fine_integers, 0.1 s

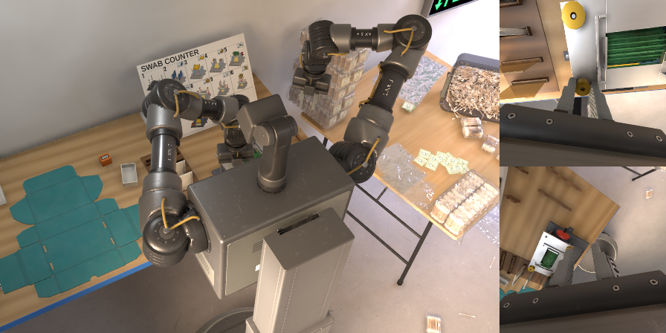R 410 -371 311, 0 0 -100, -70 -71 0, 29. L 403 -109 125, 0 0 -100, -32 -95 0, 22. Base. Camera -603 486 1557, 54 -35 -77, -49 -87 5
41041,-37055,31115,29016,-11957,43,2876,40345,-10941,12540,30978,-5124,-7,2212,0,0,0

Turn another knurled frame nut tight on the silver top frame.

40992,-37010,31146,29014,-11955,52,2876,40259,-10866,12623,30346,-8070,-13,1612,7,1,6
